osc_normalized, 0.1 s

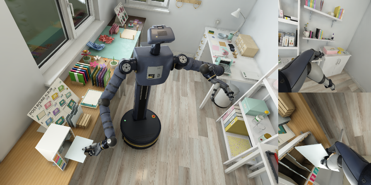R 488 -586 133, 2 -100 5, -6 -5 -100, 0, tips 15 40 125, 24 53 126, 7 53 126, -10 43 56, -22 42 51. L 493 330 550, 78 -23 -58, -41 -89 -20, 96, tips 15 12 123, 21 -106 124, 4 -106 125, -13 -107 122, -28 -104 102. Base. Camera 996 -380 1263, -65 20 -74, 21 97 8

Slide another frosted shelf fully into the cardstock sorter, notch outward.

[-0.008, -0.010, -0.001, 0.011, -0.027, 0.027, 1.00, 0.000, 0.000, 0.000, 0.000, 0.000, 0.000, 0.000, 0.000, 0.000, 0.000, 0.000, 0.000, 0.000, 0.000, 0.000, 0.000, 0.000, 0.000, 0.000, 0.000, 0.000, -1.00, 0.000, 0.000, 0.000, 0.000, 0.000, 0.000, 0.000, 0.000, 0.000, 0.000, 0.000, 0.000, 0.000, 0.000, 0.000, 0.000, 0.000, 0.000]
